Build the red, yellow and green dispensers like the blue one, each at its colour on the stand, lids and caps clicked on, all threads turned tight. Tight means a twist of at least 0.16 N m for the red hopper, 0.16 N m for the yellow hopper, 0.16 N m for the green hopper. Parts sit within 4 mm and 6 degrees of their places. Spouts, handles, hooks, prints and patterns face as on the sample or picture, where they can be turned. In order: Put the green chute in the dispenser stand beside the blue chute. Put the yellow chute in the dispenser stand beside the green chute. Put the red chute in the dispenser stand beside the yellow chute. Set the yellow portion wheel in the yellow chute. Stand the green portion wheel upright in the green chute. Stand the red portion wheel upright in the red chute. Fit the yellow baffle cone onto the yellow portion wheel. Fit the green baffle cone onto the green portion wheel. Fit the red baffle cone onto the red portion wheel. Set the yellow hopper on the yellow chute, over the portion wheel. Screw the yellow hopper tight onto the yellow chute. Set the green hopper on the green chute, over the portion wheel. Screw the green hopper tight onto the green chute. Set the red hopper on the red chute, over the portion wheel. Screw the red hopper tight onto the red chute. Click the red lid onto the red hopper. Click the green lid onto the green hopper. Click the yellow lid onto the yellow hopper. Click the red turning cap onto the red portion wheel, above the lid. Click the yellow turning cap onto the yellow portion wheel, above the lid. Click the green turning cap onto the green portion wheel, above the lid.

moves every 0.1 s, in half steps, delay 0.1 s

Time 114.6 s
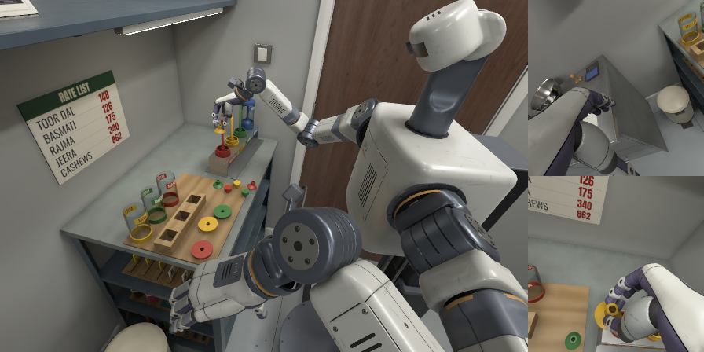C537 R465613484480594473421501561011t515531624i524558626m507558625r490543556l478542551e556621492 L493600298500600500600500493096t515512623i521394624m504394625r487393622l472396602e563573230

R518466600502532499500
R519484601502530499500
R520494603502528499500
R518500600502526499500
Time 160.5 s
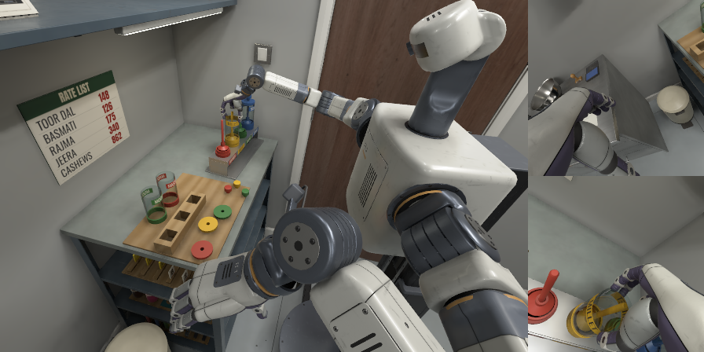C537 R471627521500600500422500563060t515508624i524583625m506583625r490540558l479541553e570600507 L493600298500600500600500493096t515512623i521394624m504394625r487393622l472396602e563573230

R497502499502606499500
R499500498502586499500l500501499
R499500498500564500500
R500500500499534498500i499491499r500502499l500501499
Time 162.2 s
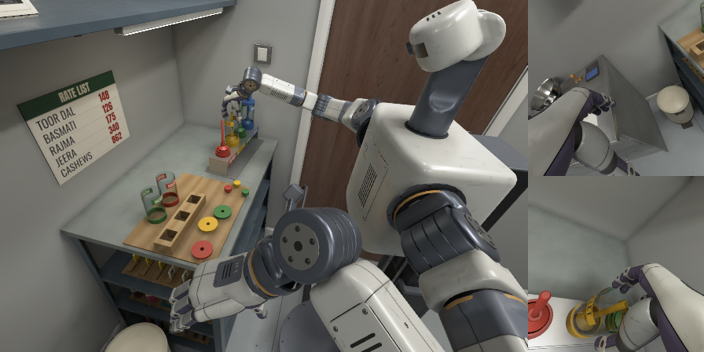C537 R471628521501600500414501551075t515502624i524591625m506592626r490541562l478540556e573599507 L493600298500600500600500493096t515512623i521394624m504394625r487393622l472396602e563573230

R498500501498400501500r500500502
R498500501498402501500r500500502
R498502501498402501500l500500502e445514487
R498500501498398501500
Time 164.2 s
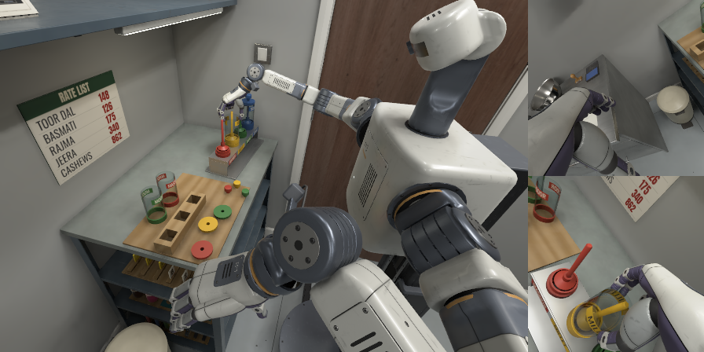C537 R471628521501600500400501499060t515509624i524584625m506584625r490540561l479540555e574595508 L493600298500600500600500493096t515512623i521394624m504394625r487393622l472396602e563573230

R499500498500600500500r500501497l500500498
R498500501500604500500
R498500501500608500500t502518499i499491500l500501498
R500500500500608500500
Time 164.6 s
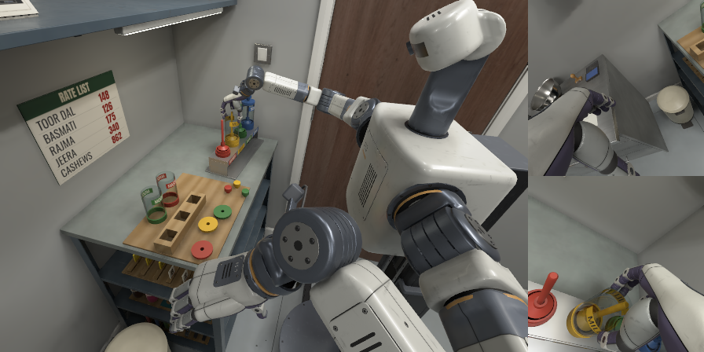C537 R471628521501600500425500566060t514509624i524584625m506584625r490541558l479540553e568599507 L493600298500600500600500493096t515512623i521394624m504394625r487393622l472396602e563573230

R499500498500594500500r499501499
R499500498502572499500
R500500500502544499500
Rt503518498r500501499l500501499
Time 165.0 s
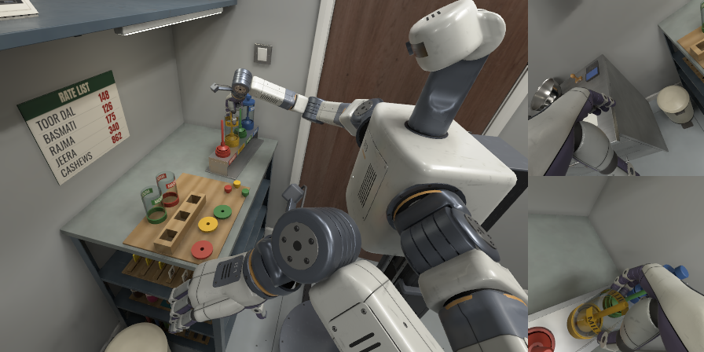C537 R470628521500600500475500597060t514509625i524584626m506584625r490542557l478541552e556605501 L493600298500600500600500493096t515512623i521394624m504394625r487393622l472396602e563573230

hold
hold
Rt501515499i499493499m500493499
R499498498500498500500t500506500i500497500m500497500
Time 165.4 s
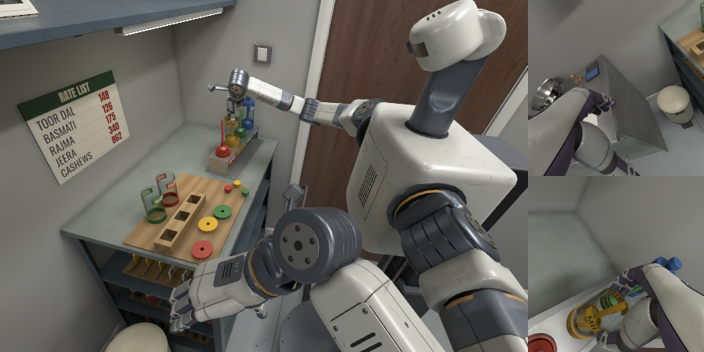C537 R471628521500600500479500598060t515509624i524584626m506584625r490542556l478542551e555605501 L493600298500600500600500493096t515512623i521394624m504394625r487393622l472396602e563573230

Rt500499500i500501500m500501500
R500500500500496500500t500497500i500503500m500503500
R501500502500478500500t500495500i500505500m500505500
R500500500500452500500t500494500i500507500m500507500r500499502l501498502
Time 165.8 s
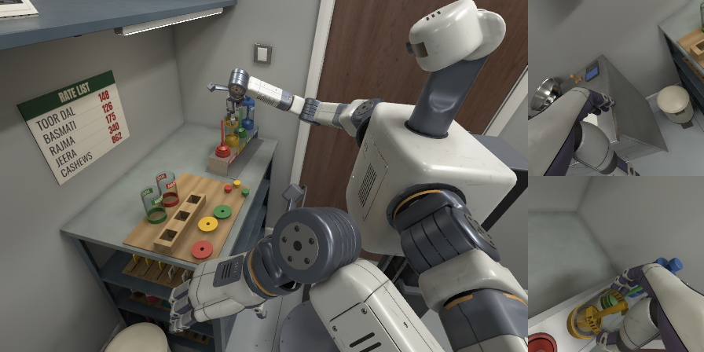C537 R470628521500600500476500597065t515506624i524586625m506586625r490542556l478542551e557605502 L493600298500600500600500493096t515512623i521394624m504394625r487393622l472396602e563573230

R500500500500422500500t500496500i499505500m500505500r500498506l501498505
R503502501499402498500m500502500r500500505l500498504
R503500501498394501500r500499504l500499503
R500498500498394501500r500500502l500499504e555456520
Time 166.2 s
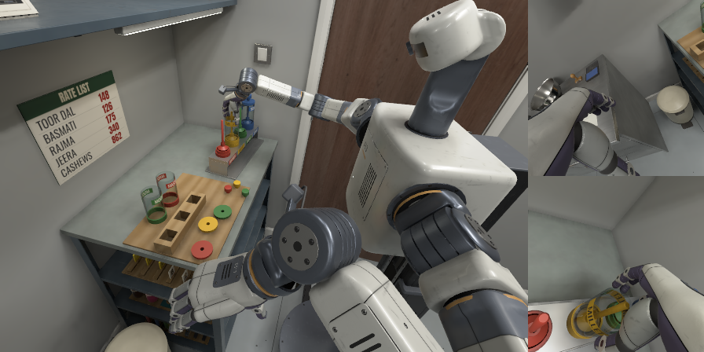C537 R471628521501600500426501567075t515502624i524592625m506592625r490541561l478540555e571598507 L493600298500600500600500493096t515512623i521394624m504394625r487393622l472396602e563573230

R498498501498398501500r500500502
R498498501498402501500r500500502l501500504
R498500501498404501500t500501500r500500502l501500502
R498500501498402501500r500500502
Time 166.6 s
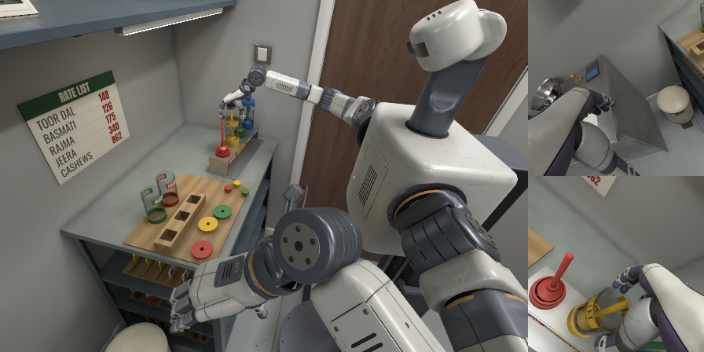C537 R471628521501600500400501502075t515502624i523592625m506591625r490541564l479539559e572596508 L493600298500600500600500493096t515512623i521394624m504394625r487393622l472396602e563573230

R500502500500398500500r500500502e422514481
R500502500500394500500
R499500498501398502500t500505500i500495500m500495500
R498500497500418500500
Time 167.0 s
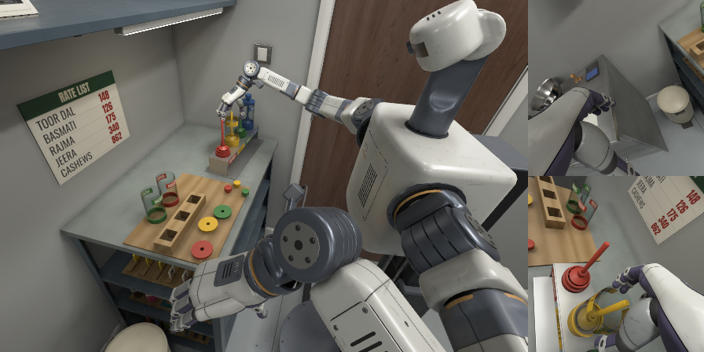C537 R471628521500600500424500435074t515502624i523592625m506591625r490541566l479539560e553597503 L493600298500600500600500493096t515512623i521394624m504394625r487393622l472396602e563573230

R499500498500442500500t500505500m500495500
R500498500502472499500t500505500i500495500m500495500
R503500501502492499500t499500500i500495500m500495500
Ri500495500m500499500
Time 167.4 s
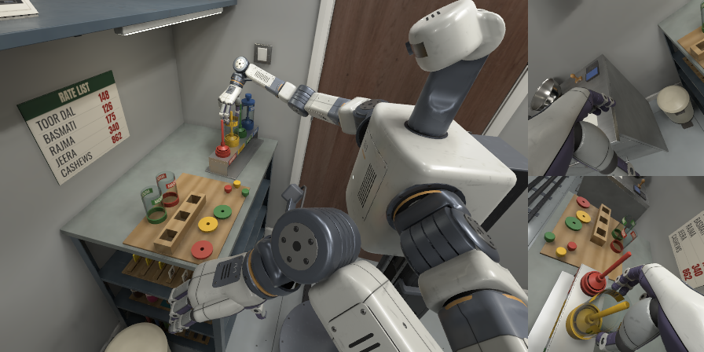C537 R470628521500600500451500413063t516507624i523585625m506585625r490541566l479539560e543593499 L493600298500600500600500493096t515512623i521394624m504394625r487393622l472396602e563573230

R501502502500512500500t500505500i500499500m500498500
R499502503500532500500t501518499i500495500m500494499r500500498l500501498
R501500502502556499500t502529497i499490500m500488498r500500497l501500497
R501500502502578499500t502531495i499486499m500486497e599520534
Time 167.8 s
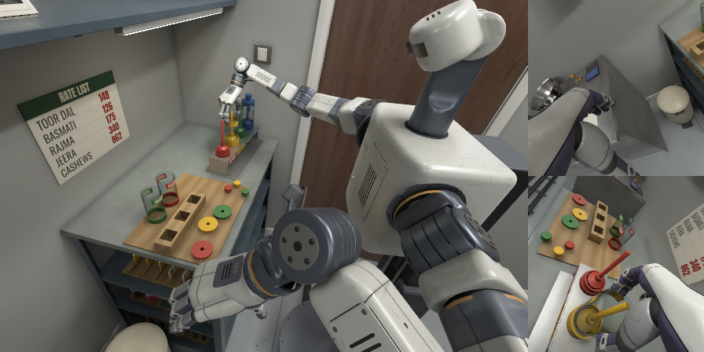C537 R470628521500600500439500421061t515509624i524584625m506585625r490541565l479539559e551597502 L493600298500600500600500493096t515512623i521394624m504394625r487393622l472396602e563573230

R501500502500592500500t502530495i499484499m500484497r500500497l501500497
R501500502499596503500i498484498r500500497
R500500500501596502500m499483496l500500497
R499500498500596500500r500500497l500500498
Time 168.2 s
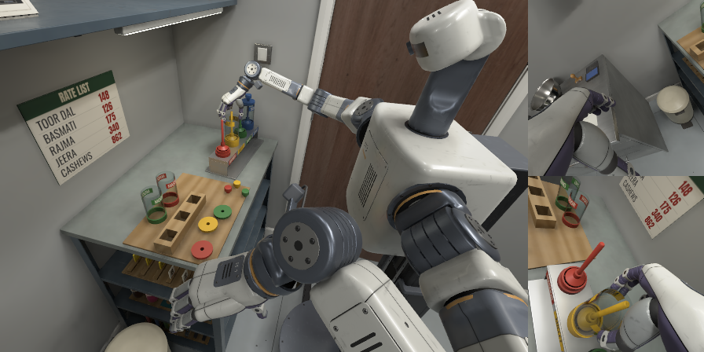C537 R471628521500600500403500474059t515510625i524584626m506585625r490541561l479539555e571595508 L493600298500600500600500493096t515512623i521394624m504394625r487393622l472396602e563573230

R499500498500596500500
R500500500500596500500t503530495m500484497r500501497l500501498
R500500500500598500500
R500500500501600502500
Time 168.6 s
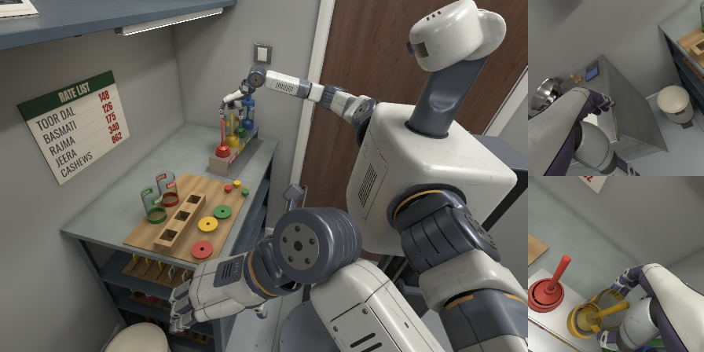C537 R471628521501600500409501541059t515510625i524583625m505584625r490541558l479540553e574593509 L493600298500600500600500493096t515512623i521394624m504394625r487393622l472396602e563573230

R498500501501594502500r499501499l500501499
R498500501500580500500
R500500500500566500500
R501500502500562500500t508530495r500501499l500501499
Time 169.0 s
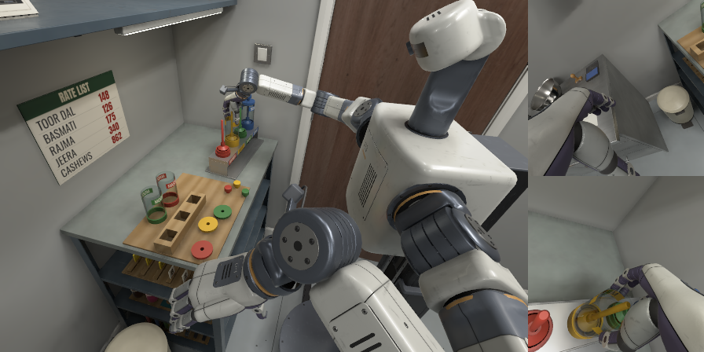C537 R470628521500600500449500586059t510510624i525583625m506585625r490542557l478541552e563601505 L493600298500600500600500493096t515512623i521394624m504394625r487393622l472396602e563573230

R501500502501552497500t514530495
R503498501501532497500t518530495r500501499
Rt521530495
Rt523530495
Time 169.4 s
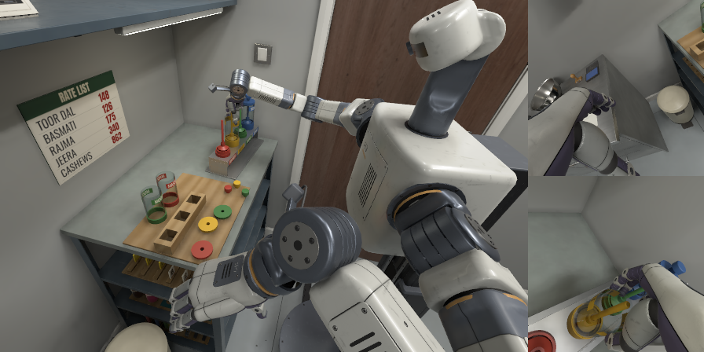C537 R471628521500600500474500597057t504511623i526582625m507584625r490543556l478542551e557603502 L493600298500600500600500493096t515512623i521394624m504394625r487393622l472396602e563573230

hold
Rt525530494i495485498m498483496
Rt519527496i496487498m498486497
R499498498500504500500t509511500i498495500m499494499
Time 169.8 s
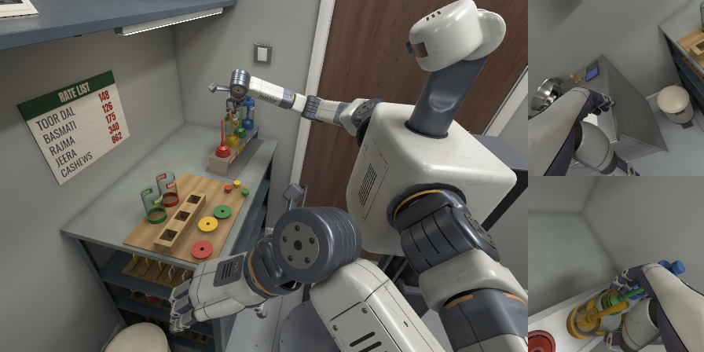C537 R471628521500600500473500596057t505511624i526583625m507584625r490543556l478542551e558603503 L493600298500600500600500493096t515512623i521394624m504394625r487393622l472396602e563573230

R499498498500502500500t499500500i500501500m500501500
R500498500498502501500t500497500i500503500m500503500
Rt500496500i500505500m500505500
R500498500500502500500t505488500i499512500m500512500r500499504l500499503
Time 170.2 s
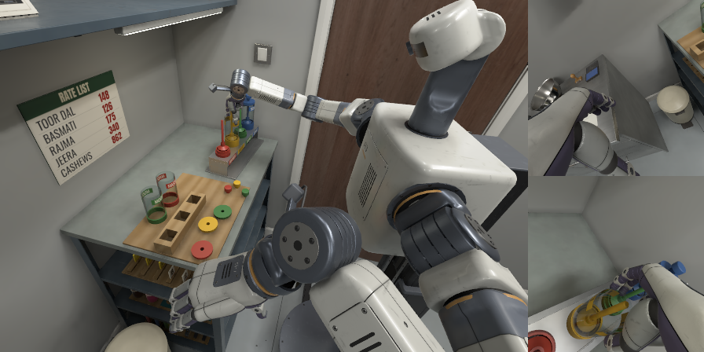C537 R471628521500600500473500596064t504508623i526586625m507587625r490543556l478542551e558603503 L493600298500600500600500493096t515512623i521394624m504394625r487393622l472396602e563573230

Rt508489500i498508500m499508500
R499486498t508494501m499503500r500498507l501498506
R499466498t506499501i499501500m499500500l500499503
R496446491500496500500r500501503l500500503
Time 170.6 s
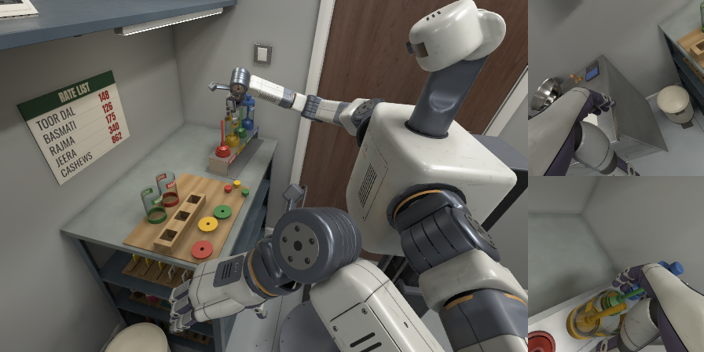C537 R470625521500600500473500596081t513498624i524594625m507594626r490541562l478540556e557602503 L493600298500600500600500493096t515512623i521394624m504394625r487393622l472396602e563573230

R489434476500492500500t502501500r500500502l500500502
R472446449500482500500i499500500r500500502
R457466420499470498500r500499503e460496484
R449488404499464498500r500500502l501500501e459502480
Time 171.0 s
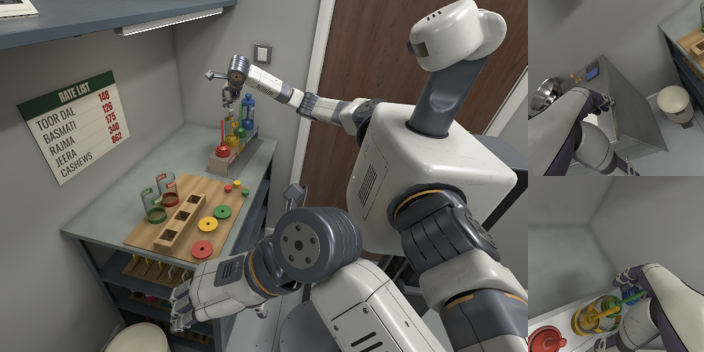C537 R465614511500600500461500592080t514500624i524595625m506595626r490541565l478540558e550600500 L493600298500600500600500493096t515512623i521394624m504394625r487393622l472396602e563573230

R445496399500462500500r500499501
R445506399500460500500
R446516401500460500500l500499501
R446524401500462500500
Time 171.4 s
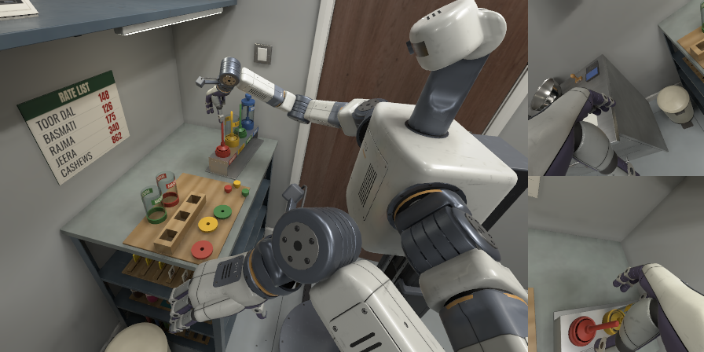C537 R454615490501600500437500577080t514499624i523595625m506595626r490540566l479539559e541603494 L493600298500600500600500493096t515512623i521394624m504394625r487393622l472396602e563573230

R448530403498462501500
R449532404498462501500
R448534403500462500500
R448534403500462500500
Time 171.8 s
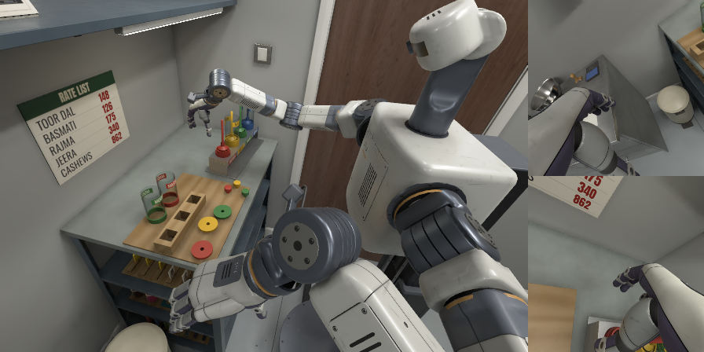C537 R443621470501600500418500558080t514499624i523595625m506595626r490540566l478539560e533607486 L493600298500600500600500493096t515512623i521394624m504394625r487393622l472396602e563573230

R448534403498462501500e463512460
R449534404498462501500e462508458
R449532404501464502500e462506456
R448532403499464503500e462510448
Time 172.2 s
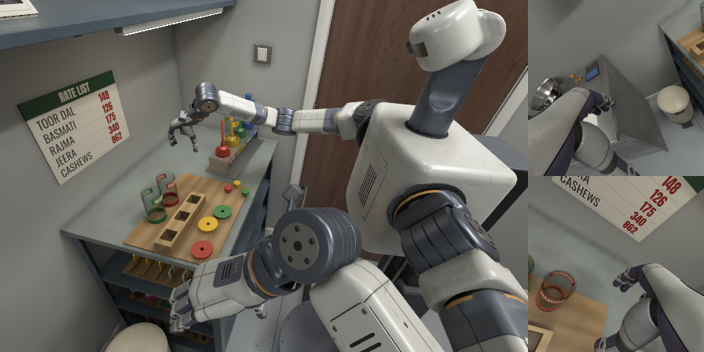C537 R432628449501600501406500533080t514499624i523595625m506595626r490540566l478539560e524609477 L493600298500600500600500493096t515512623i521394624m504394625r487393622l472396602e563573230

R448532403498462501500e461508444
R449532404500462500500e462504441
R449532404500462500500e463500438
R451534407498464501500e464498437
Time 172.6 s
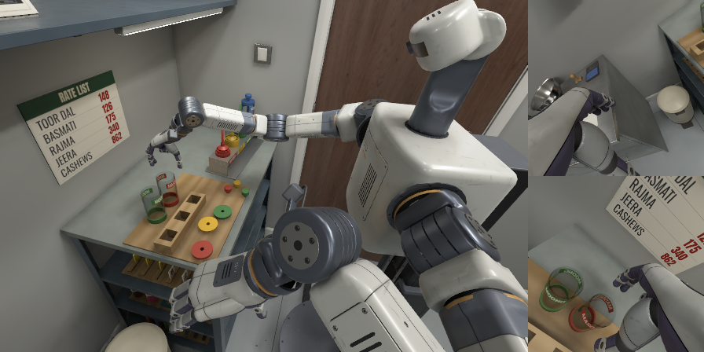C537 R421635429501600501400501506080t514499624i523595625m506595626r490540566l478539560e516610464 L493600298500600500600500493096t515512623i521394624m504394625r487393622l472396602e563573230

R456532414498468501500
R468534439498478501500
R483534468501488502500
R494526492
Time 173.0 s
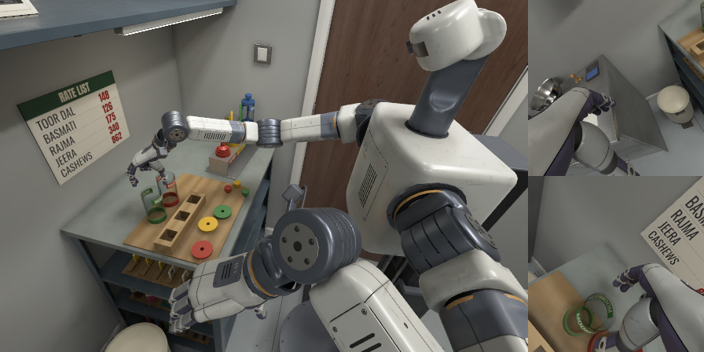C537 R414642415500600501401501489080t514499624i523595625m506595626r490540566l478539560e511610454 L493600298500600500600500493096t515512623i521394624m504394625r487393622l472396602e563573230

hold
R501502502498500501500
hold
hold
